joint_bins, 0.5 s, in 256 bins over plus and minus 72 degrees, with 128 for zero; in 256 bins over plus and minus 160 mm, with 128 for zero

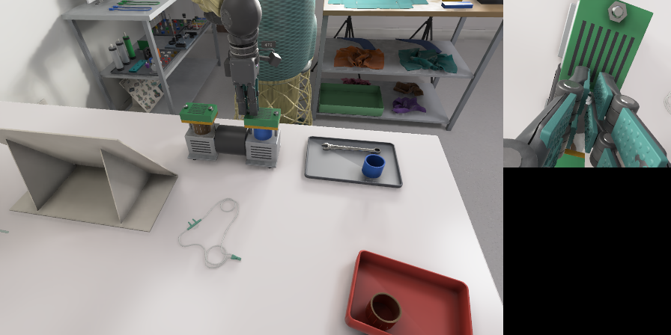R joints 135 15 45 94 137 66 143, 755 -3 174, 0 1 -100, 100 -5 0, 8. Torso joints 434. Base. Camera 1402 114 603, -69 -13 -71, -13 99 -5

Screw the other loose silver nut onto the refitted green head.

133 122 120 128 138 124 165 0 128 128 128 128
